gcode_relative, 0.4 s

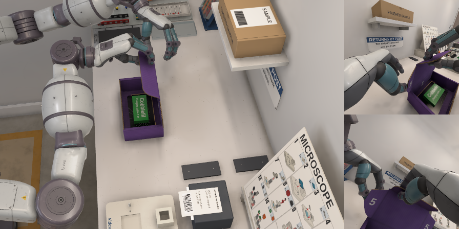R 814 173 205, 74 -1 -67, 67 -1 74, 0, tips 21 50 152, 29 67 154, 5 68 154. L 864 256 136, -6 -64 -77, -88 39 -25, 37, tips 21 -30 153, 30 -88 155, 6 -88 155. Base. Camera 759 -731 1132, 9 59 -81, 99 -15 0

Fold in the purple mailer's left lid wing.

T2 G91 G1 X-22.2 Y-12.3 Z1.8 A-0.1 B-2.1 C0.2 S40.8
T2 M100 (thumb) -0.2 1.6 0.5
